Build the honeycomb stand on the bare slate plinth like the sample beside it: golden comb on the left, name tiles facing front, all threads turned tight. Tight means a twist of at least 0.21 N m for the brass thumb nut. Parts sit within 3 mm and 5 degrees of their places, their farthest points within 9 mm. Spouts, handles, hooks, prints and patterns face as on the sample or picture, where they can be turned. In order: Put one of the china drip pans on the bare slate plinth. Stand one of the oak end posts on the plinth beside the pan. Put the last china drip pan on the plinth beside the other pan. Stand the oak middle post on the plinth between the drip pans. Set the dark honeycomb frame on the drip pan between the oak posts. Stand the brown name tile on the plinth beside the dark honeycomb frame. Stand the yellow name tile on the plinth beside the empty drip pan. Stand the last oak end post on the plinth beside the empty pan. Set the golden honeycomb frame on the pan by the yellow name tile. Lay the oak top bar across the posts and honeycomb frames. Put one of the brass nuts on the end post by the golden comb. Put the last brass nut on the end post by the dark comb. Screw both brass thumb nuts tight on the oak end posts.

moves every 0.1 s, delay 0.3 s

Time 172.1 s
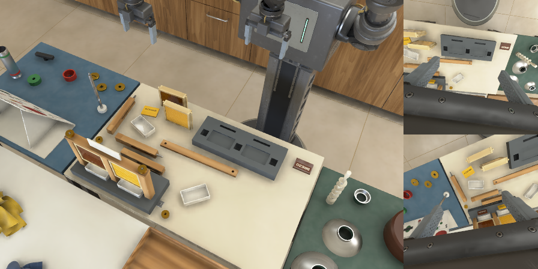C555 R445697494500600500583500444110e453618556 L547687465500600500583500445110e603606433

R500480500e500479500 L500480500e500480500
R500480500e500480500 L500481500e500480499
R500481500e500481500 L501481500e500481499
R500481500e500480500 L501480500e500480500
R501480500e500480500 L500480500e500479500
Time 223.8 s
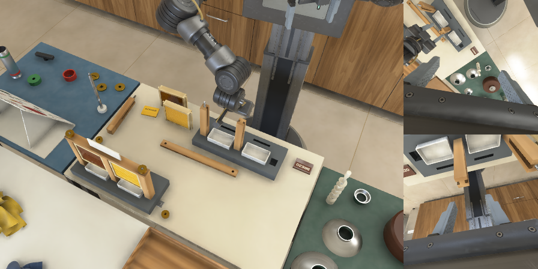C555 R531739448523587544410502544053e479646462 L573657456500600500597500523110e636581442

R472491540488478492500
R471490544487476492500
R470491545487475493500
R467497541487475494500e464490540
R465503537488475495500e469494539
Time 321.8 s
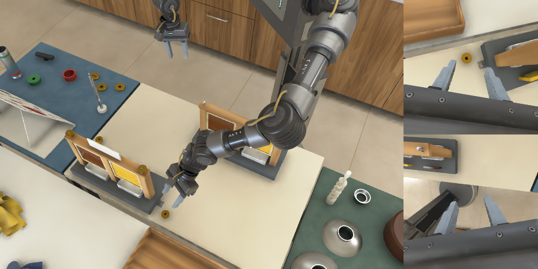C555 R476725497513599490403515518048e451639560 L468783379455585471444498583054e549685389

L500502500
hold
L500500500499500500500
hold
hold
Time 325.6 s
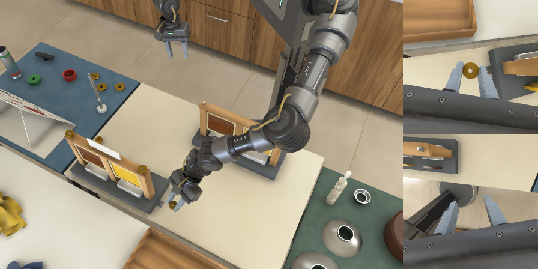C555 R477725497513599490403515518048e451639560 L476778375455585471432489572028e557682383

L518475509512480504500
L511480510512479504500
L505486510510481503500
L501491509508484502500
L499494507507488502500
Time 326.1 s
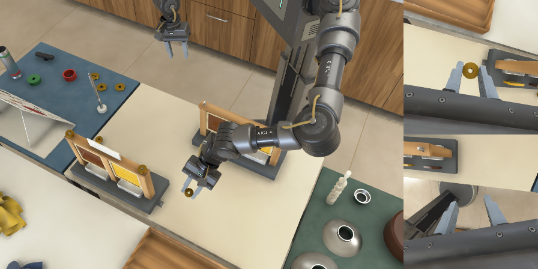C555 R477725497513599490403515518048e451639560 L488763379459587474413471540028e570675377

L499496505505492501500
L500498503502495500500
hold
L500499501500500500500
hold
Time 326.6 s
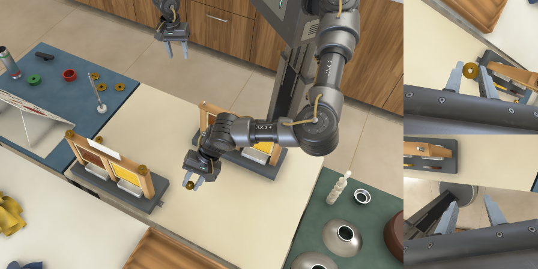C555 R477725497513599490403515518048e451639560 L488760382461589475408465519028e569675377

hold
B500500507
B500500519
L501500499 B500500534
R502500498 B500500546
L503501498 B500500557
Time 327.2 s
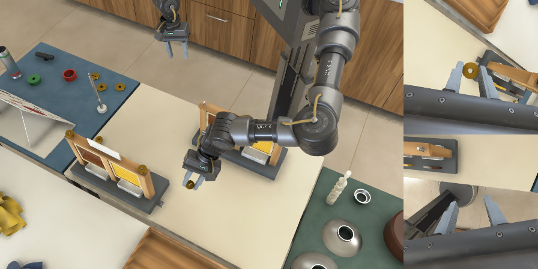C555 R477725496514599490403515516048e450639557 L490760381462589474408465518028e572675377

R502499498 L503500499 B500500566
L502499500500500501500 B500500572
B500500575
B500500576
R500500500 B500500573
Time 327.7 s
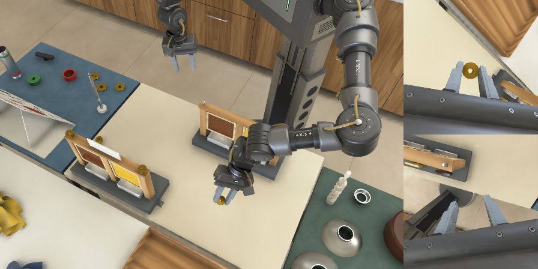C555 R487725475515599493401515497048e448639527 L522760365468589467406465499028e607675378

R500500500 L500500500 B500500569
B500500563
B500500554
B500500541
R498500502 L498499501 B500500529
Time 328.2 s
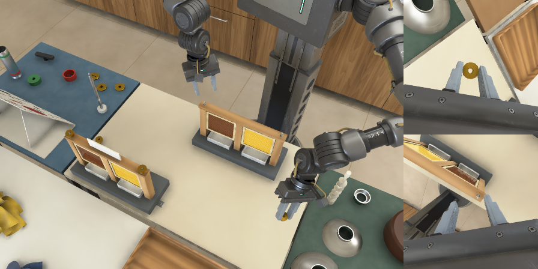C555 R506725450516599498406515470048e454639491 L570760354477588459410465474028e647675389

B500500516
L497499501
R498500501 L497499501
hold
hold
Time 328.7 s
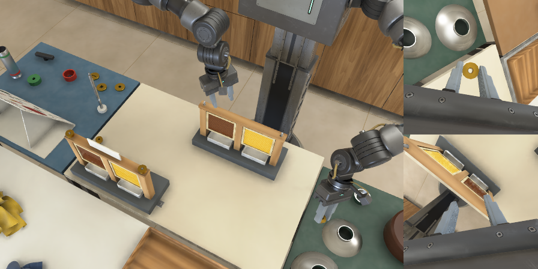C555 R516725442516599500410515459048e459639479 L591760354482588457414465463028e660675396

hold
R493502501500503501506
R484505503499506503500
R472509505499511505500
R462512506498515506500
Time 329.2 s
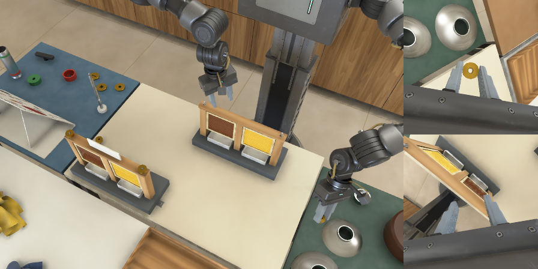C555 R515725442516599499410515460048e458640480 L590760354482588457414465463028e660675396

R452516507497520508500
R446518509496522509500
R443519509495523509500
R440519509494524509500
R441519509492524508500e478510529
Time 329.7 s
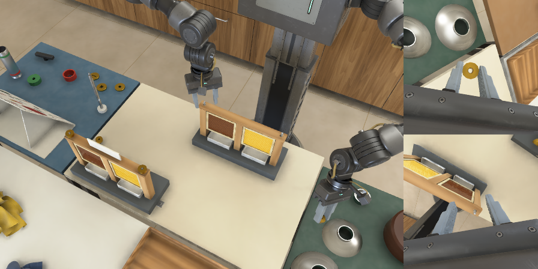C555 R496731445504600493401503485054e449643489 L590760354482588457414465463028e660675396

R442519509491523507500e480511529
R442519509491522507500
R443520508491521506500
R445523508491519505500
R446525507492517505500
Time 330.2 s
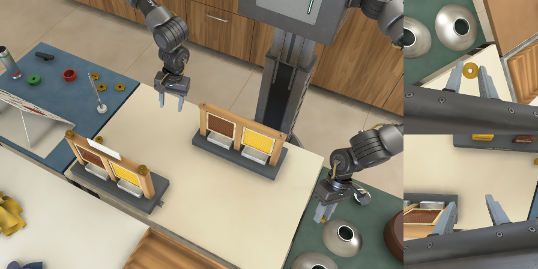C555 R465742449485597482405491529054e437650504 L590760354482588457414465463028e660675396

R447528506492515505500
R449530505493513504500e493519520
R449531504493512503500
R449531503492512503500
R450532504492512503500
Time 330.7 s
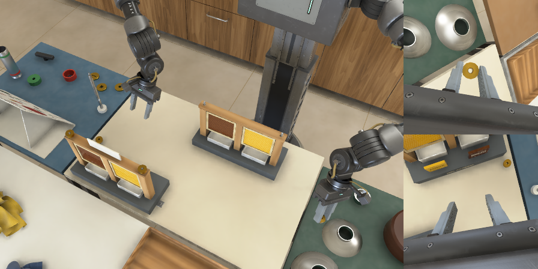C555 R435755452470592475420490560054e431661517 L590760354482588457414465463028e660675396

R451532504492511503500
R454532503492510502500
R460530502493508502500
R470526501495506502500
R479522500496504501500
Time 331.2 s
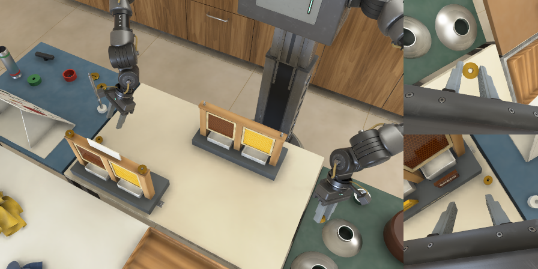C555 R408773454459587472436495577054e431674524 L590760354482588457414465463028e660675396

R489516499497502501500
R496511499
hold
hold
hold
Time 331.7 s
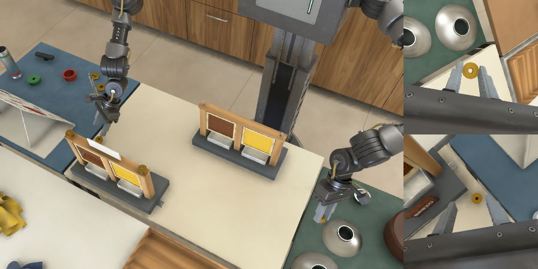C555 R395785455455584470444500583054e433683522 L590760354482588457414465463028e660675396

hold
hold
R499505500
R497511500500501500500
R495518500
R493522500
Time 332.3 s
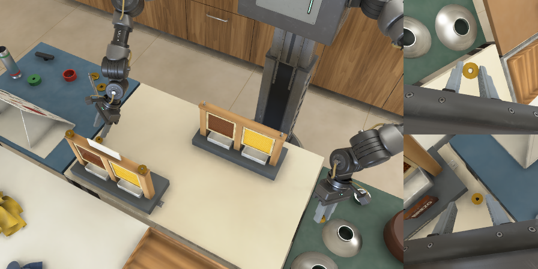C555 R395786455455584469443500583054e434683522 L590760354482588457414465463028e660675396

R492525501
R493524500499501500500
R494519500
R496513501
hold
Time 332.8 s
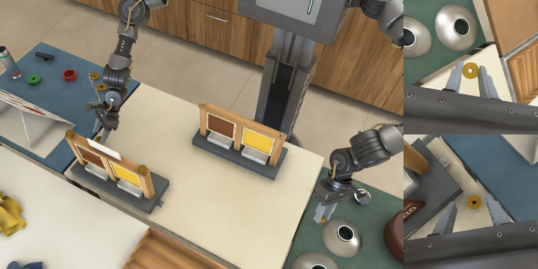C555 R391798455455584470445500583054e440693517 L590760354482588457414465463028e660675396

hold
R500500500
R500500500500500500460
R500500500500500500460
R500499500500500500460
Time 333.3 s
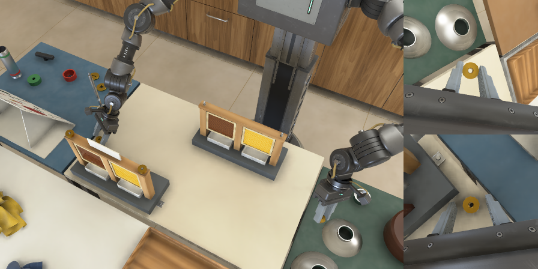C555 R390801455454583469445501584054e442697515 L590760354482588457414465463028e660675396

R500500500500500500463
hold
hold
hold
hold
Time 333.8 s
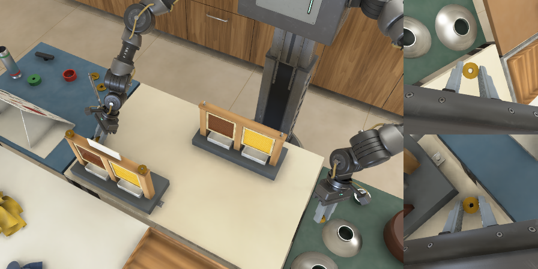C555 R390801455454584469445501584029e443697515 L590760354482588457414465463028e660675396

R500496500
R500492500
R501486500501499500500e491484503
R505481501501498499500e487478506
R512473501502494497500
R521470501504490495500
R531466500506484494500
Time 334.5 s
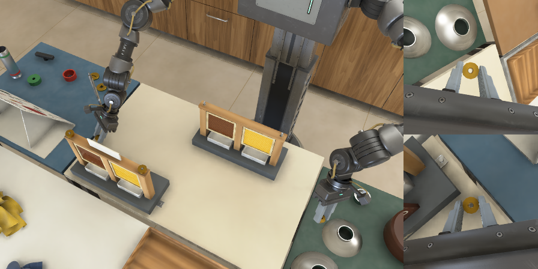C555 R391796455455584469444500583029e439691517 L590760354482588457414465463028e660675396

R540466501506479492500
R547464501506475491500
R550464501505474491500
R552464501504472491500
R552466502503472491500
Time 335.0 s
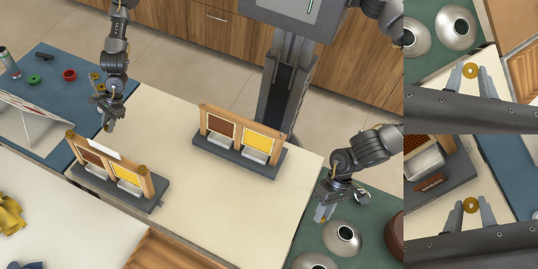C555 R408778456475591467421501562029e430673526 L590760354482588457414465463028e660675396

R555467501501471492500e496474507
R555471501500471494500
R557474501499470496500
R558476502498469498500
R557477502497469499500
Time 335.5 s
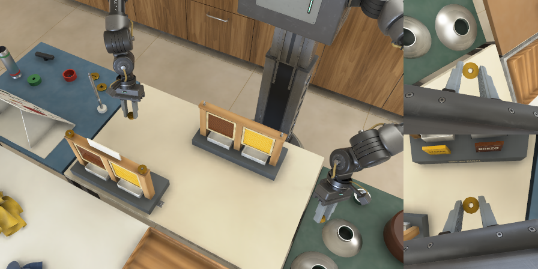C555 R436760457504594465402510515029e427658531 L590760354482588457414465463028e659675396

R558478501496469499500
R559479501495470498500
R559478501493470498500e502490490
R558478502492471498500e503491488
R557479502491472498500e504494486
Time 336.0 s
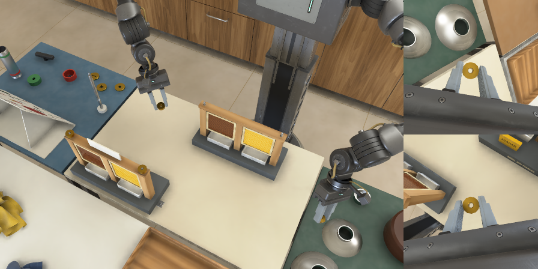C555 R467748458526591468409511460029e427653529 L590760354482588457414465463028e659675396

R552483501491474498500e504498485
R544490501491478498500e504502486
R533497501493484498500e504503487
R522502501495489499500e503505490
R512506501497494499500
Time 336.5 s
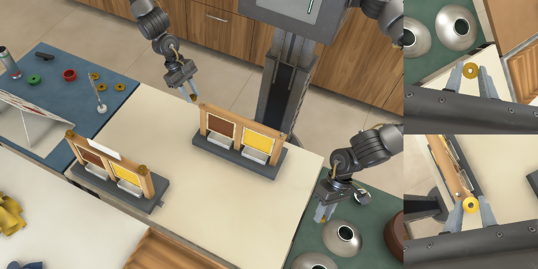C555 R495739459543585471439504421029e429650522 L590760354482588457414465463028e660675396

R505507501
R500504500
hold
hold
hold
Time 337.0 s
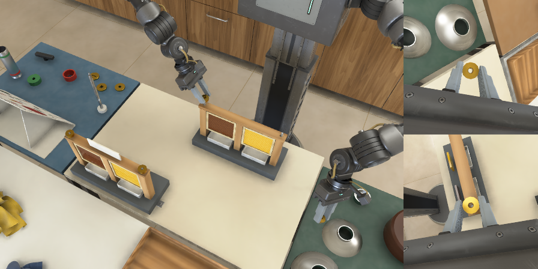C555 R501742460547583471448500415029e430653519 L590760354482588457414465463028e660675396

R501501501
R500502501
R500503501
R500503500
R500503500500500501500
R500503500
R501503501
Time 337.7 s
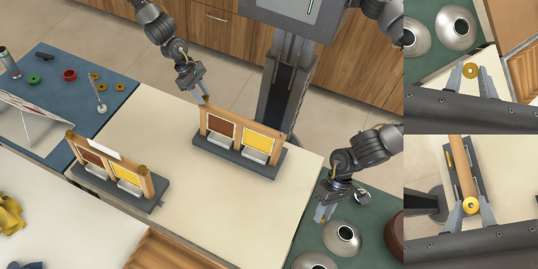C555 R501743460547583471448500415029e430654519 L590760354482588457414465463028e660675396

R501503501
R500503500
R500504500
R500504500
R500504500
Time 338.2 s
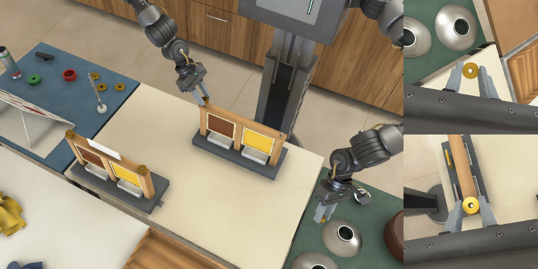C555 R501745460547584471448500415029e430655518 L590760354482588457414465463028e660675396

R500504500
R500504501
R500500500
hold
hold
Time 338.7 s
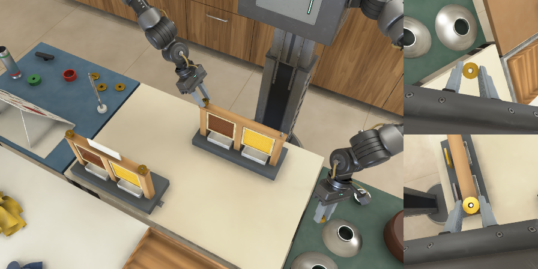C555 R502746460547584471448500415029e430657518 L590760354482588457414465463028e660675396

hold
hold
hold
L499495505501497499500
L497489510503494498500
L493481517506490497500
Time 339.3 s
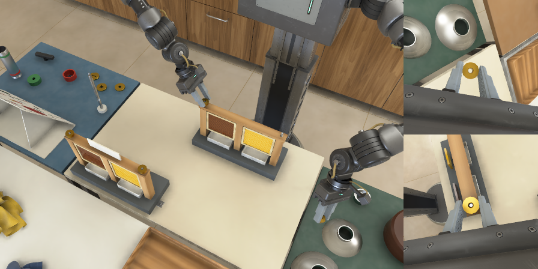C555 R502746460547584471448500415029e430657518 L590760354482588457414465463028e660675396

L491475523508485495500
L489468530509481493500e453470486
L487463534510478491500e443451486
Re500501500 L488459536509475489500e434435492
L488456538507474488500e431428501
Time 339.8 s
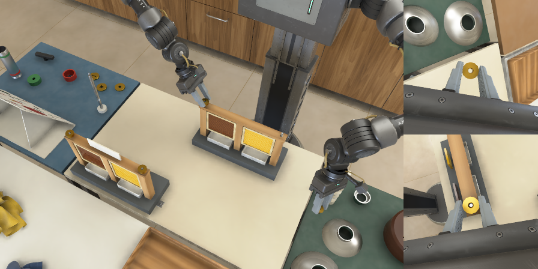C555 R502746460547584471448500415029e430657518 L587751363493593463421473446028e647668391

L489456538505474487500e434430511
L490456538504474487500e438437519
L490456537503474486500e441445526
L488456537502475486500e443452532
L487458538500476485500e445458537
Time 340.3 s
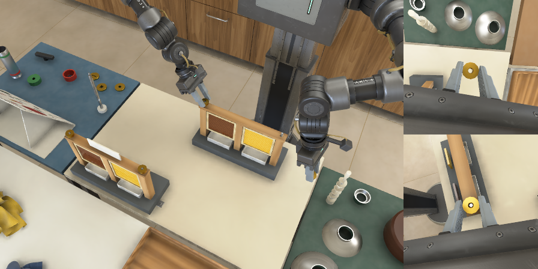C555 R502746460547584472448500415029e430657518 L580729382524595479450494414028e613634393

L488462538499476486500e450466538
L489475537499478488500e458479533
L490490536499479491500e466489527
R500500500 L492509534499480495500e476500516
L493523532499481498500e485510505
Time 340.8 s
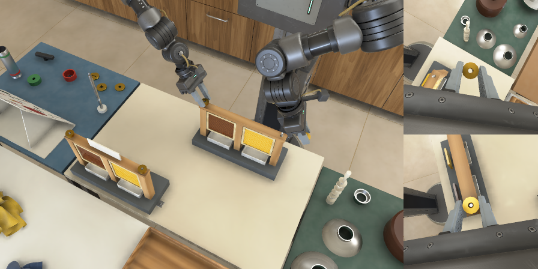C555 R501746460547584471448500415029e430657518 L573708401551586497491501400028e587614410

L495537531499483500500e494523492
L496545528500485502500e500535483
L497546522500487503500e502538482
L497543518500489502500
L498537513500493501500
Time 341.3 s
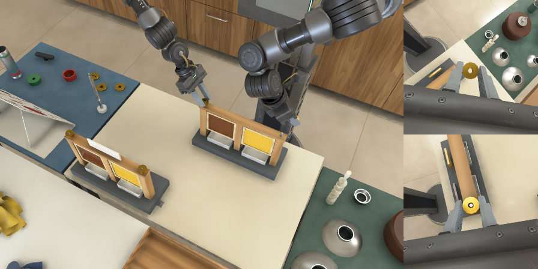C555 R501746460547584471448500415029e430657518 L569719419555582513525499403028e579623411

L499530508500496501500
L499521504
L500513501
L500506500
hold
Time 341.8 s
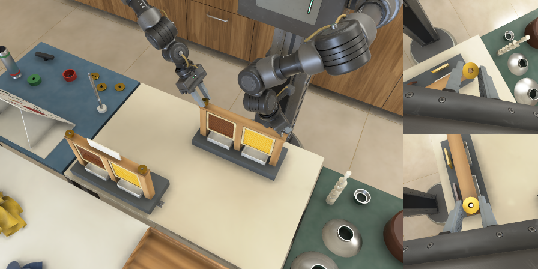C555 R501746460547584471448500415029e430657518 L568739426551583521539500408028e578639406

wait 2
L500500500
L500502500
L500503500
L501503499
L501503500
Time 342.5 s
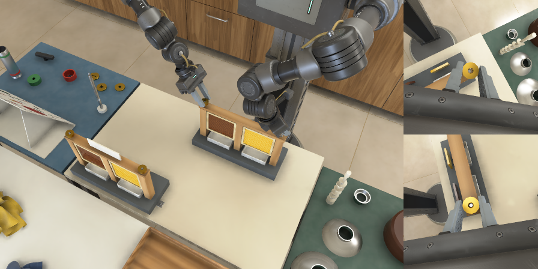C555 R501746460547584471448500415029e430657518 L568741426551584521539500408028e578640406

L500503500
L500503500
L500504500
L500504501
L500504500
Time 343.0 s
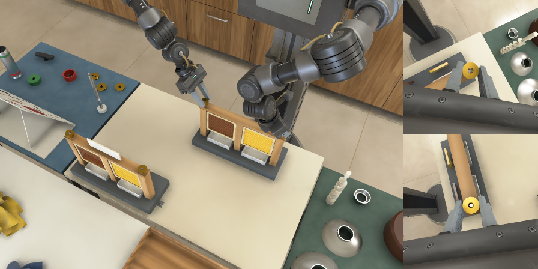C555 R501746460547584471448500415029e430657518 L568743426551584521539500408028e578642406

L500504500
L500504500
L500504500
L500504500
L500503500
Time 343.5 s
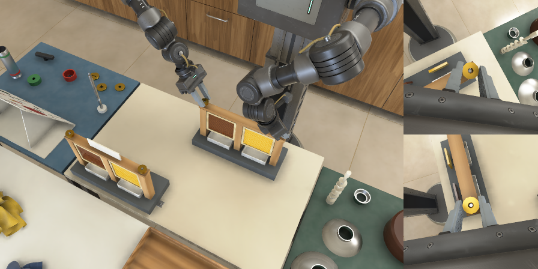C555 R501746460547584471448500415029e430657518 L568746426551584521539500408028e577644406

L500500500
hold
hold
hold
hold
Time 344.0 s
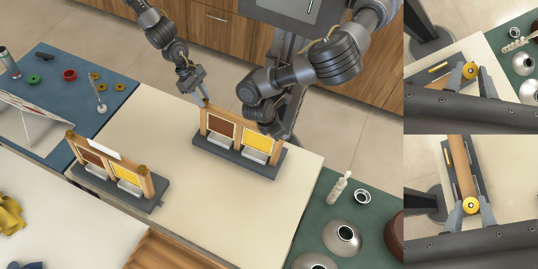C555 R501746460547584471448500415029e430657518 L567746426551583521539500408028e577644406

hold
R500500500500500500510 L501500500500500500511
hold
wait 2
R500500500501500502500 L500500500499500503500
R500501500504500507500 L500501500497500508500
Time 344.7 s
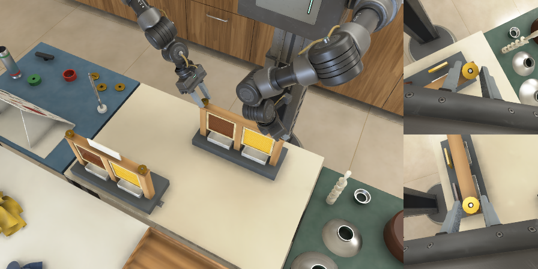C555 R501746460547584471448500415039e430657518 L568746426551583521539500408039e577644406

R501502500508500513500 L500502500495500514500e528496483
R502502501512500518500 L500503499492500520500e540500477
R501502500514500521500 L500503498491500523500
R499502500515500523500 L500502498491500525500
R497501501513500521500 L498501500491499522500
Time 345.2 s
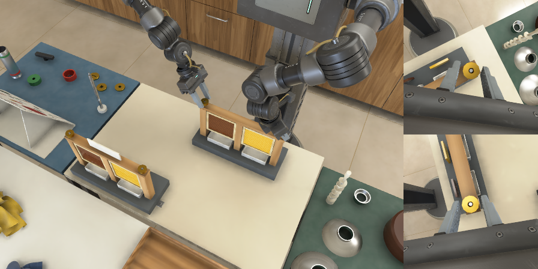C555 R501747460535591478448500415039e436651505 L567747426538591516538500408039e588643400

R497500502509500516500 L498500501493499517500
R498500502505487511500 L497499501496500511500
R498500501502464505500e515490487
R499500501501448501500 L499500500500499500500
R500500500500443500500e500502500 L500501500
